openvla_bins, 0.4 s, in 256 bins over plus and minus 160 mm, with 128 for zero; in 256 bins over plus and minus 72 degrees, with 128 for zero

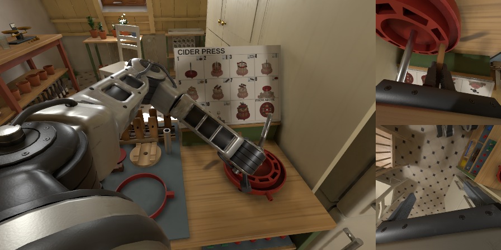R 433 151 -18, 0 80 60, -62 -47 63, 110. L 163 85 600, 16 7 98, -98 -13 17, 11. Base. Head 52 37. Camera 533, 0 -80 -60

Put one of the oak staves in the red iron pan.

128 128 128 128 128 128 255 128 132 131 128 128 128 0 128 128 128 128 128
